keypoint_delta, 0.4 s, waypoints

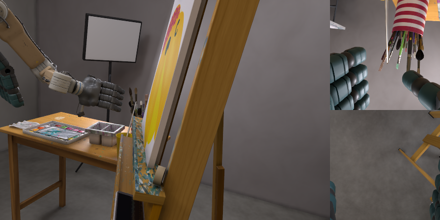R -397 129 514, -1 100 0, 72 0 69, 156, tips 0 -96 181, 43 93 184, 14 93 184, -14 93 184, -43 93 184. L -222 268 1227, 68 34 65, -72 19 66, 55, tips 0 42 180, 43 -39 183, 14 -39 183, -14 -39 183, -43 -39 183. Camera 566, 2 23 97, 100 -9 0

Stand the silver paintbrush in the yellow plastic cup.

R500500500 L498499497497501504504499498t500500500i500500500m500500500r500500500l500500500
